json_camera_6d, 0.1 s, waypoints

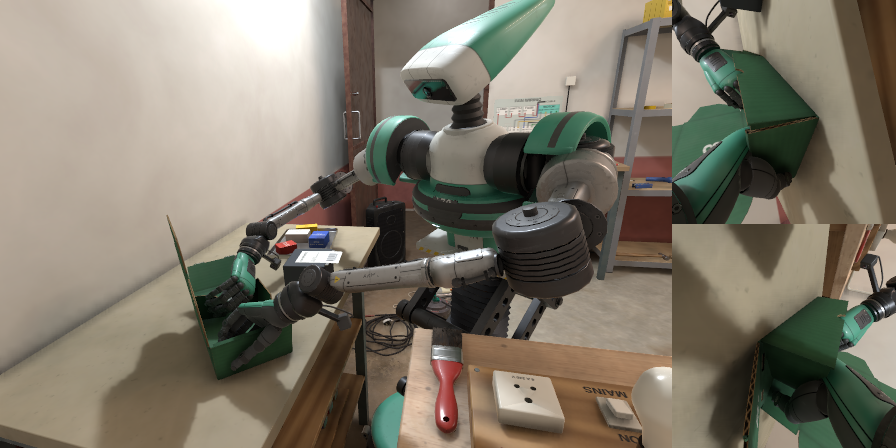R -276 195 836, -75 63 -19, 54 42 -73, 0, tips 21 43 123, 21 56 126, 5 50 125, -12 46 120, -28 49 109. L -180 251 664, -57 79 -22, 53 14 -84, 5, tips 11 -41 124, 21 -60 124, 4 -60 125, -12 -60 121, -27 -61 109. Base. Camera 456, -6 -95 -31
{"right": {"position": [-0.276, 0.195, 0.836], "rotation": [0.380, 0.650, 0.658, 0.541, 0.421, -0.728], "gripper": 0.000, "thumb": [0.021, 0.043, 0.123], "index": [0.021, 0.056, 0.126], "middle": [0.005, 0.050, 0.125], "ring": [-0.012, 0.046, 0.120], "little": [-0.028, 0.049, 0.109]}, "left": {"position": [-0.180, 0.251, 0.664], "rotation": [0.632, 0.594, 0.498, 0.528, 0.141, -0.838], "gripper": 0.005, "thumb": [0.011, -0.041, 0.124], "index": [0.021, -0.060, 0.124], "middle": [0.004, -0.060, 0.125], "ring": [-0.012, -0.060, 0.121], "little": [-0.027, -0.061, 0.109]}, "base": [0.000, 0.000, 0.000]}

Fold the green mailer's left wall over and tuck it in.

{"right": {"position": [-0.277, 0.202, 0.836], "rotation": [0.375, 0.654, 0.657, 0.547, 0.417, -0.726], "gripper": 0.000, "thumb": [0.015, 0.061, 0.115], "index": [0.020, 0.041, 0.120], "middle": [0.005, 0.044, 0.122], "ring": [-0.012, 0.046, 0.120], "little": [-0.028, 0.049, 0.109]}, "left": {"position": [-0.181, 0.270, 0.669], "rotation": [0.612, 0.630, 0.477, 0.513, 0.142, -0.846], "gripper": 0.000, "thumb": [0.016, -0.063, 0.115], "index": [0.021, -0.058, 0.122], "middle": [0.004, -0.055, 0.123], "ring": [-0.012, -0.058, 0.120], "little": [-0.027, -0.061, 0.109]}, "base": [0.000, 0.000, 0.000]}
